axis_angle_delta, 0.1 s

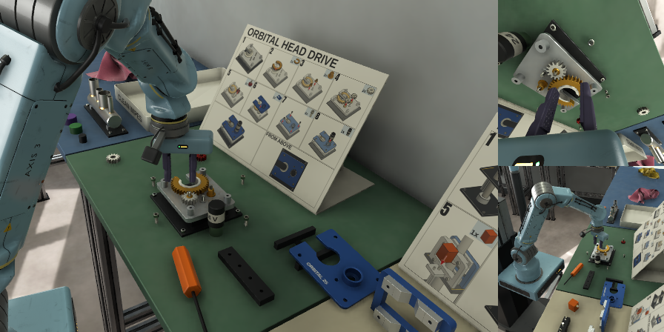R 393 246 81, -2 -5 -100, -94 35 0, 34. Base. Camera 221 -458 542, 36 77 -52, 92 -40 5

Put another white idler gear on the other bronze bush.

position: -1.1 3.4 0.2; rotation: -0.15 0.04 0.99 20.7; gripper: 3.9
base: 0.0 0.0 0.0
